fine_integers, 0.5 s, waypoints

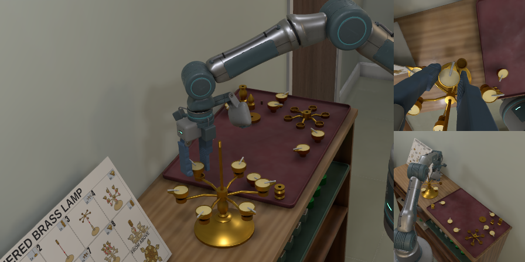R 688 180 1007, 1 0 -100, -77 -64 -1, 40. Base. Camera 515 1593 1961, 11 -85 -51, -99 -9 -6
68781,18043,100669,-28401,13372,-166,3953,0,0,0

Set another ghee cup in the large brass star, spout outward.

68502,15186,98638,-28196,13715,-77,3022,7,24,2
